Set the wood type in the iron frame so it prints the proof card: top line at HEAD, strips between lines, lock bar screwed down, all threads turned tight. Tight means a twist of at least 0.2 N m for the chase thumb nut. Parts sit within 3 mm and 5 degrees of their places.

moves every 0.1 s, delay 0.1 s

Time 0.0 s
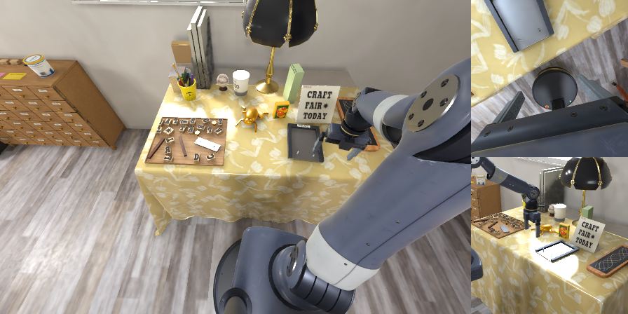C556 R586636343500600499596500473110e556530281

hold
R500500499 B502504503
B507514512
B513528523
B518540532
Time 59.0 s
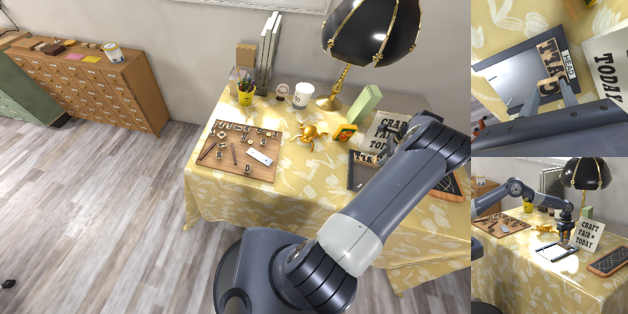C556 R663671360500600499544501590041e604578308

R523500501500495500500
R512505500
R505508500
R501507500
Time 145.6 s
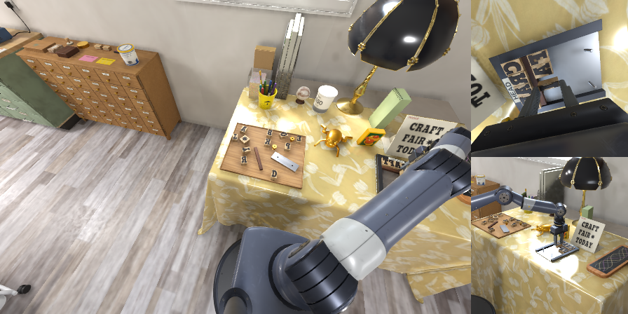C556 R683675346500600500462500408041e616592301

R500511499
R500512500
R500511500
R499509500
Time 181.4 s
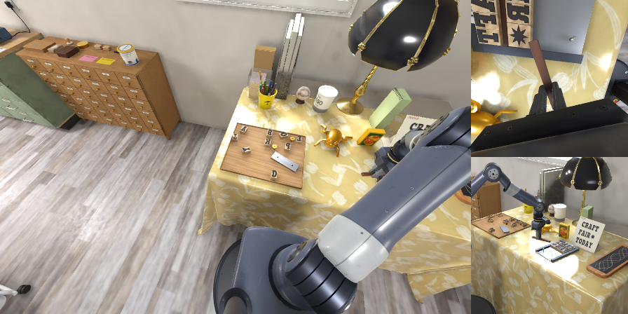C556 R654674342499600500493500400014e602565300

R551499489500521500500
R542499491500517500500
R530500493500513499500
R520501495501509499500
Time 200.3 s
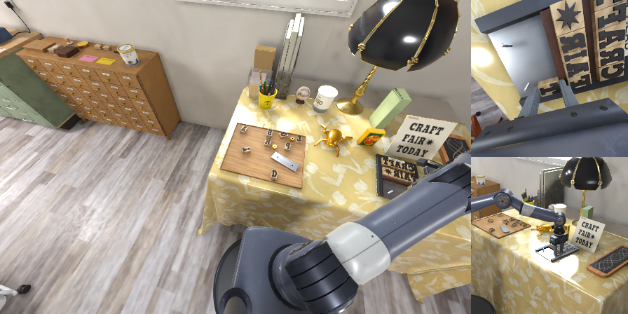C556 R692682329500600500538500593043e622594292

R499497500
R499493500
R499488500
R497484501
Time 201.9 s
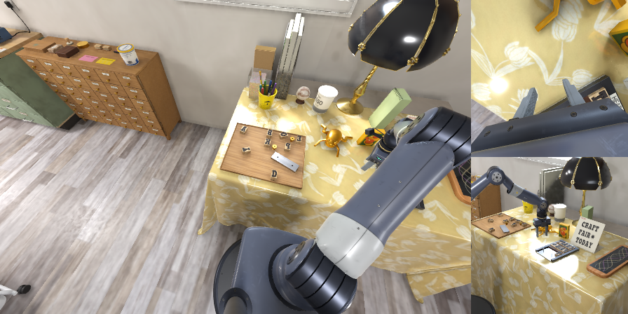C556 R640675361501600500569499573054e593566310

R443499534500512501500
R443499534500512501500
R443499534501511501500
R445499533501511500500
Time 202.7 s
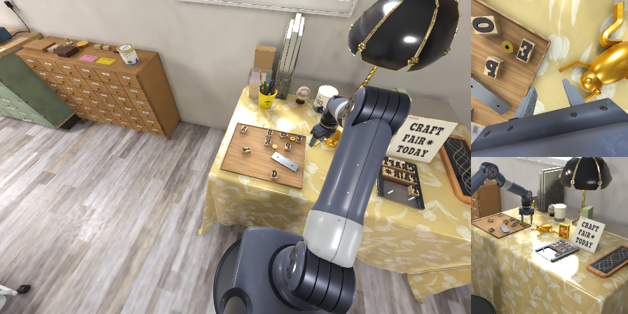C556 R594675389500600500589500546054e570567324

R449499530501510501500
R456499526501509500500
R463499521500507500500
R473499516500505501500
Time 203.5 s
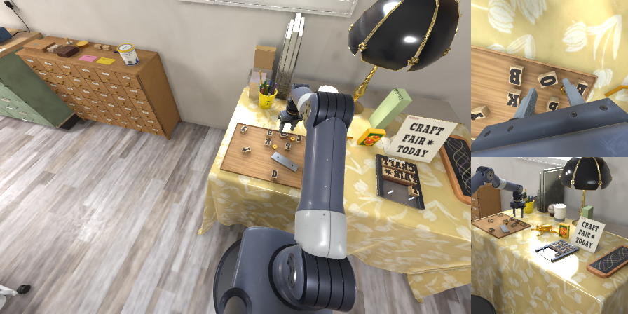C556 R563675408500600500597500526054e554576334

R500504499
hold
hold
hold
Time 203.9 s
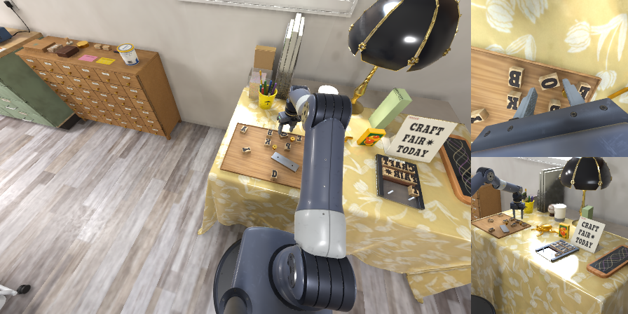C556 R563677408500600500597500526054e554578334

hold
hold
R502499499
hold
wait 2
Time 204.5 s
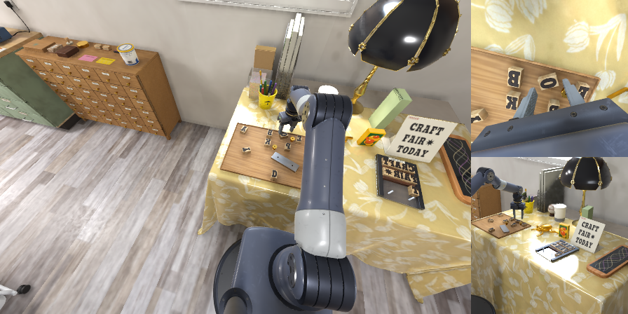C556 R563677408500600500597500526054e554578334

R500503499
R500507499500501500500
R500511500
R500512500
R500509499
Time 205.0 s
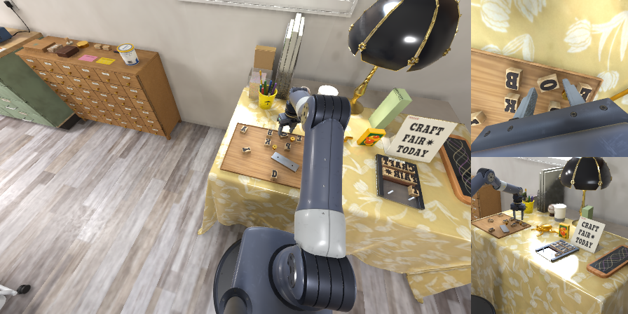C556 R563681408500600500597500525054e554581335

R500505499
hold
hold
R501499499500500500481
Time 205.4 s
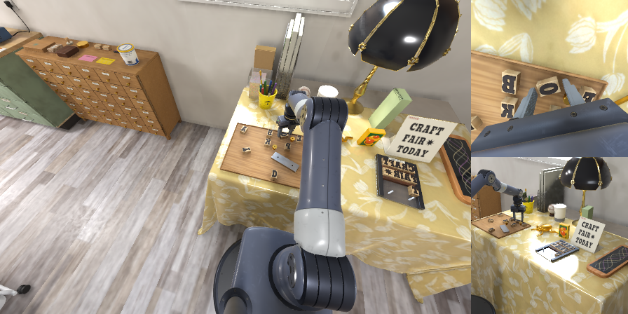C556 R563683408500600500597500525054e554581336

hold
hold
hold
hold
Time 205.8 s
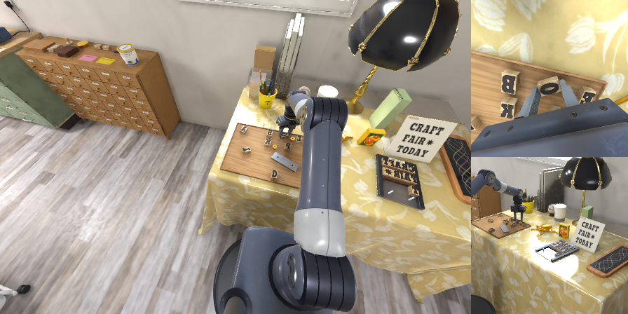C556 R563683408500600500597500525041e554582336

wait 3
R500493499
R500485499
R502474498500501500500
R507468495500503500500
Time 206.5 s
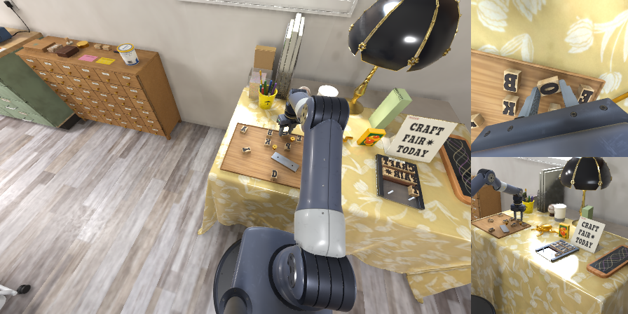C556 R563679408500600500597500525041e554578334

R518475488500509500500
R530488480500516500500
R543496472500522500500
R552498467500526501500
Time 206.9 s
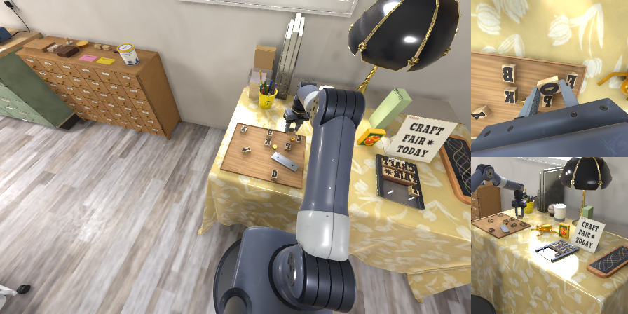C556 R573671402500600500600500507041e560569329

R557499464500529500500
R558500462500530500500
R557499462500530500500
R558499462500530500500
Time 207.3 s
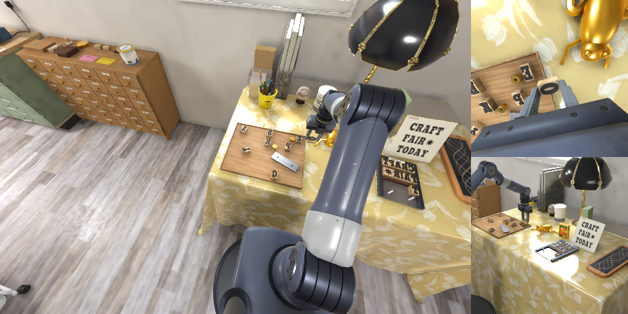C556 R595671388500600500595500469041e570565323

R558500463500529500500
R557499464500529500500
R558499463499530499500
R557499462499529499500
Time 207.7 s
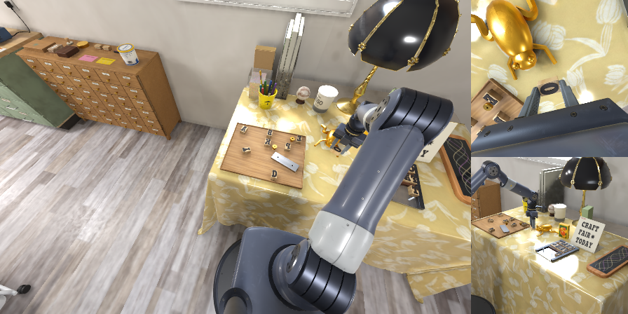C556 R623671370499600501567501425041e587563312

R556499463500529500500
R556499463500529500500
R557500463500529500500
R556500463500529500500
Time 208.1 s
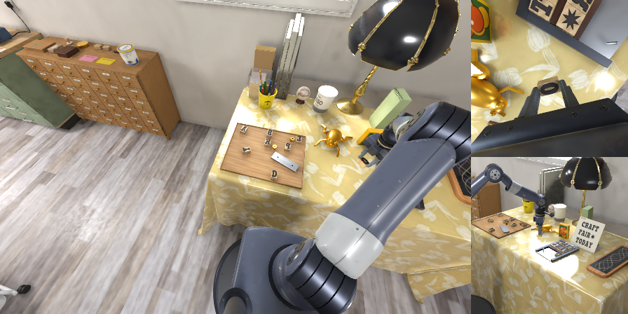C556 R649671354499600500527500404041e600567304

R556500463500529499500
R553499465500527499500
R546499469500524500500
R540499473500521500500
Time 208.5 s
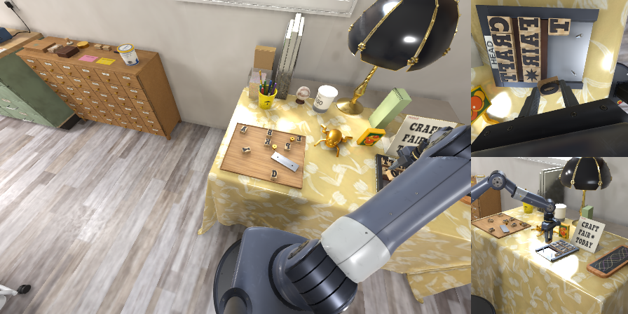C556 R670671340500600500489500401041e609573298

R529499481500515499500
R519500487500511499500
R510504492500506499500
R504508497500502500500
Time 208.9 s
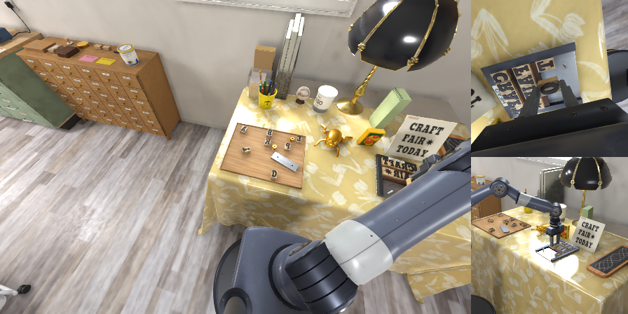C556 R684671331500600500464500407041e616580293

R501509499500501500500
R500507499
hold
hold
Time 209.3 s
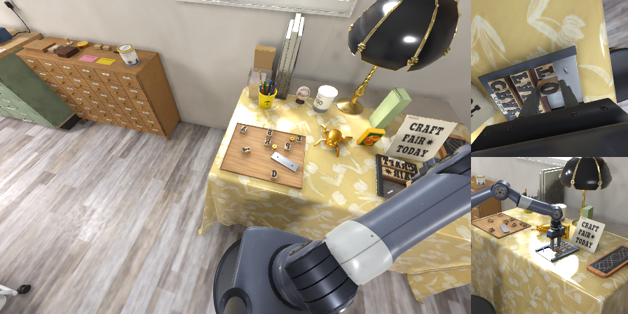C556 R685675331500600500462500407041e617583293

hold
R499499500
hold
R498499501
hold
R498499500
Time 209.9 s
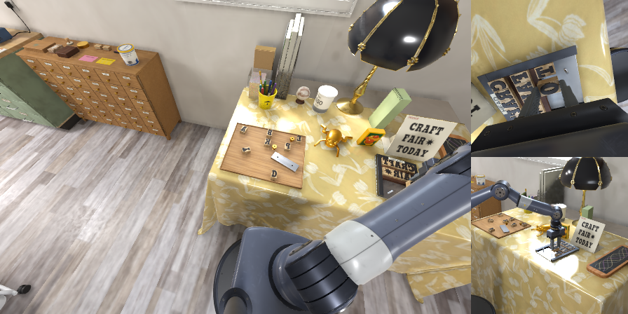C556 R685675331500600500462500407041e617583293

hold
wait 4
R499502500
R498506500
R498510500
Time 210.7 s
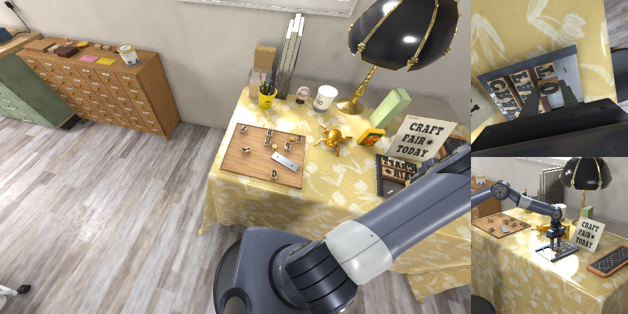C556 R685675331500600500462500407041e617583293

R499513499
R500512499
R500509500
R500505500
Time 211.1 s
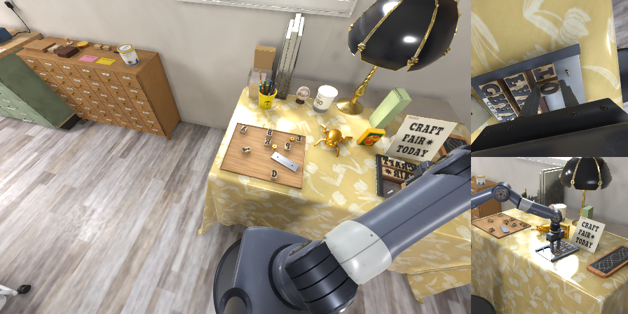C556 R685681331500600500462500407041e618586294

R501503500
R502500500
R502500501
hold
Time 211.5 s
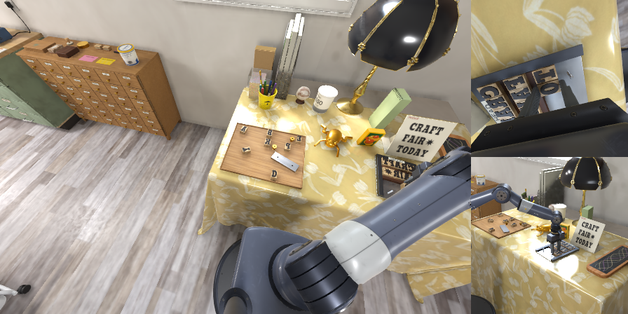C556 R685682331500600500462500407041e619588294

hold
R500499500501500499510
R500499500501500499505
R500498499500500500500
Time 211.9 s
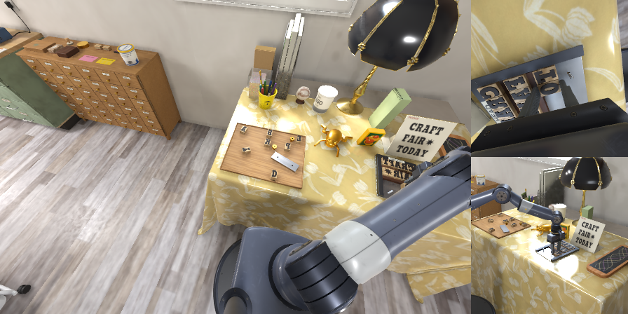C556 R686682331500600500462500407043e619588294

R499497499
R499493499
R499488500
R496484500
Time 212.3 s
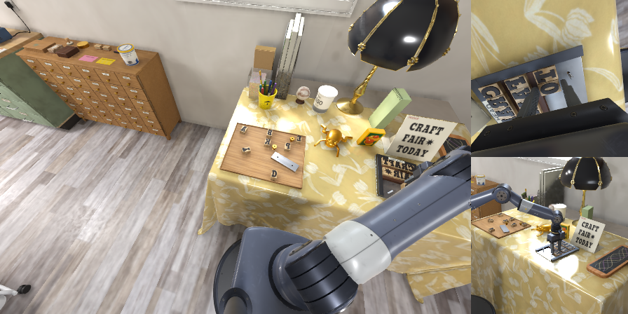C556 R686681331500600500462500407046e618587294

R491483501500500500508
R478487502
R464495504500499500500
R448498507
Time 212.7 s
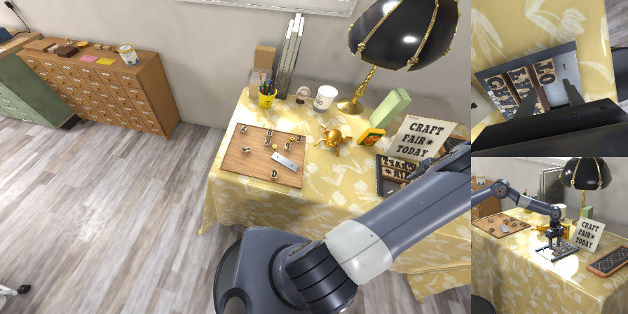C556 R681675332500600500462500407054e615580294

R439499507500499500500
R434499508
R432499508500499500500
R432499508
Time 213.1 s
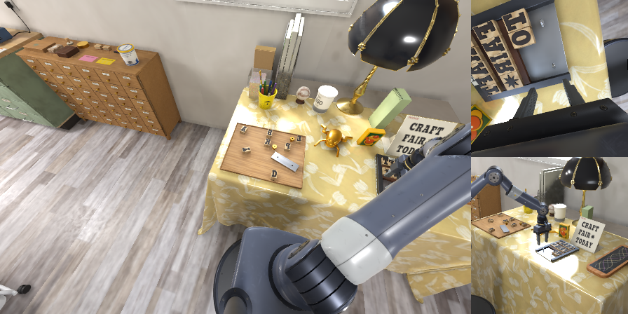C556 R652675336501600500464500407054e599559297

R434499507500499501500
R432500508
R432500508500499501500
R434499508
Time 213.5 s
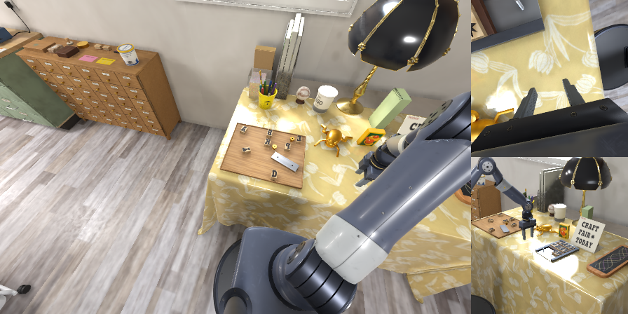C556 R626675339501600500465500406054e588552299

R432499508500499501500
R433500508
R432500508501499501500
R433499508501498501500
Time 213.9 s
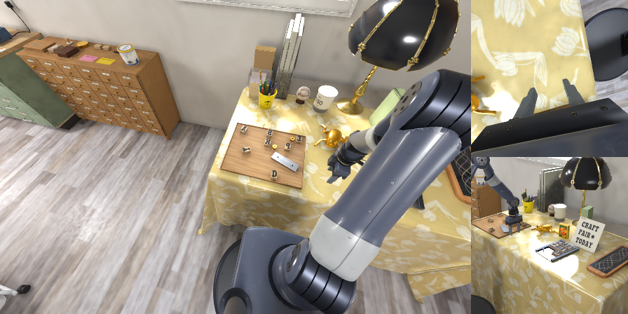C556 R593675343500600500467500406054e569544303

R434499508
R436500508500499501500
R437500508
R445499507500499501500
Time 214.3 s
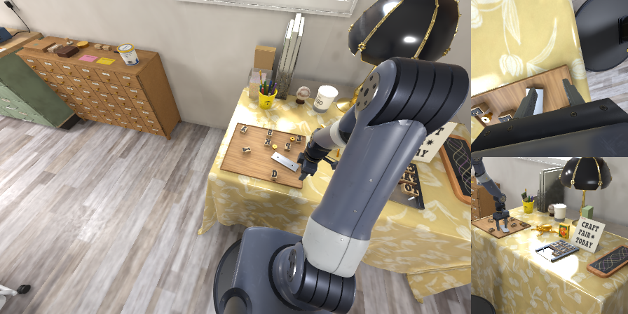C556 R568675345500600500468501405054e557543305

R455499506
R466500504
R477500503
R487502502
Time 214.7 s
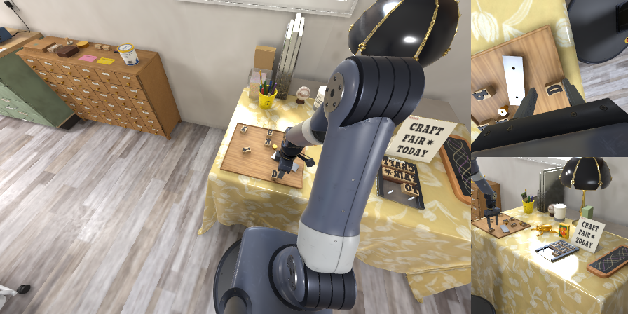C556 R547675348500600500469500405054e546542307

R495505501
R499506500
R500504500
R500502500
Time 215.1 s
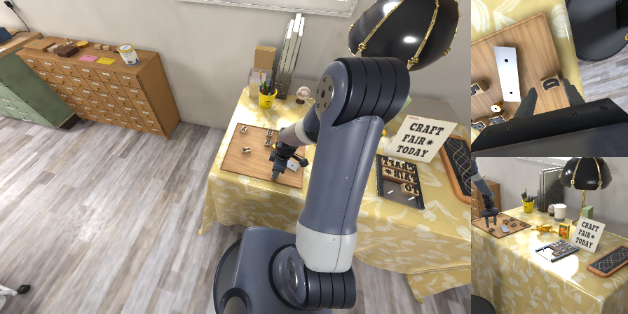C556 R544677348500600500469500405054e544544309

hold
hold
R501499499
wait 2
R501499499
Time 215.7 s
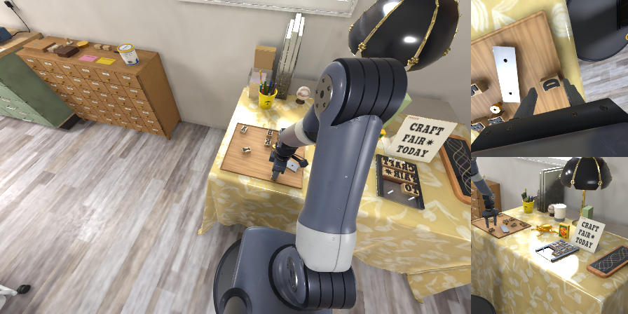C556 R544677349500600500469500405054e544544309

R502500498
hold
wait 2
R499503499500496500500
R499507498500493500500
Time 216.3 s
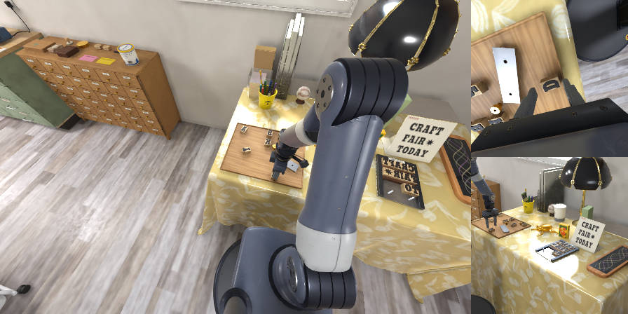C556 R544678348500600500470500405054e544544309

R499511498500493500500
R499513498500495500500
R500510499
R500505500
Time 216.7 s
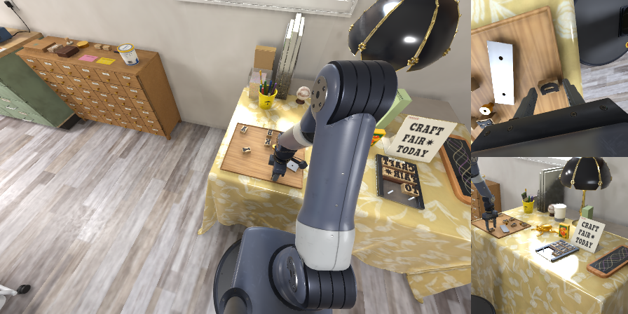C556 R544682348500600500478500402054e544547312

hold
R501500499
R501500499500500500481
hold
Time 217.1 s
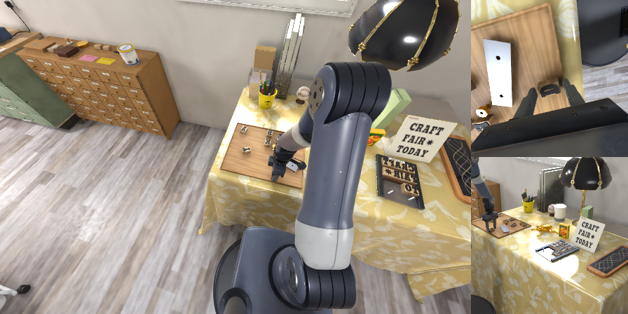C556 R544684348500600500479500402053e544548313

R500499499
hold
hold
hold
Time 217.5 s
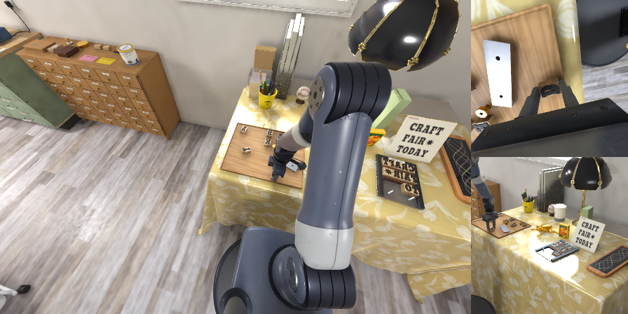C556 R544683348500600500479500402041e544548313

R500494500
R501486499
R503475499500499500500
R506470498500496500500
R517476497500489500500
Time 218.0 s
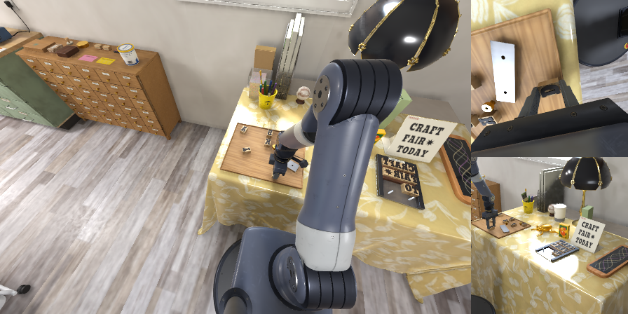C556 R544676348500600500480500402041e544542306

R531488496500481500500
R547495495500472500500
R558498493500465499500
R564500492500461499500
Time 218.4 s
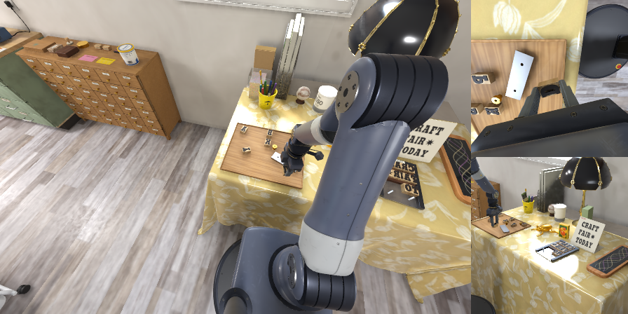C556 R560671346499600500514500401041e554540302

R567500492500459499500
R566500492500459498500
R566500492500459498500
R567500492500458499500
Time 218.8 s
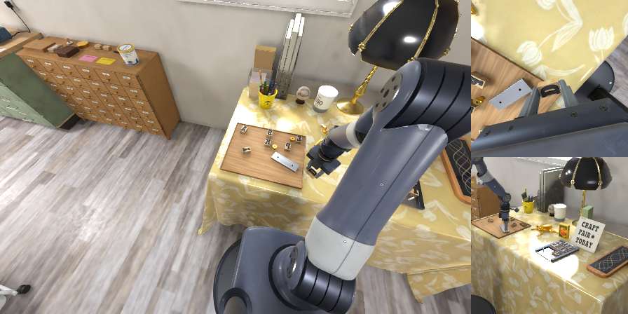C556 R585671343499600500563501422041e566542301

R567500492500458499500
R565500492500459498500
R566500492500458498500
R566499493500458499500
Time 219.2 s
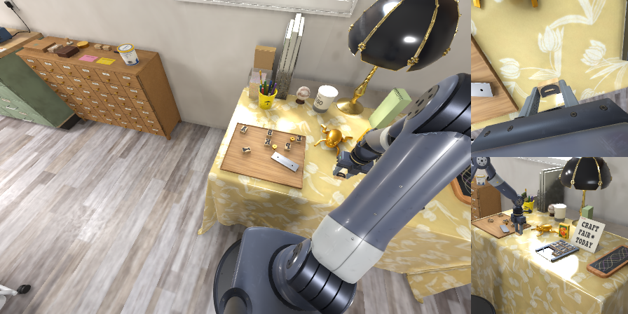C556 R617671340500600501599501483041e585548298

R565499493500459499500
R566500493500459499500
R566500492500458499500
R562500493500460498500
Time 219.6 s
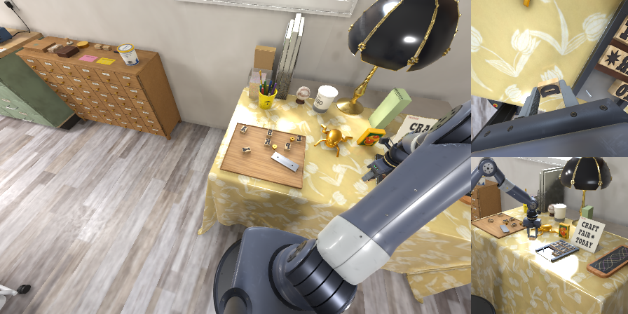C556 R646671337499600500590501544041e599559296

R558500493500462498500
R551500494500467499500
R543499495500472499500
R530499497500480499500
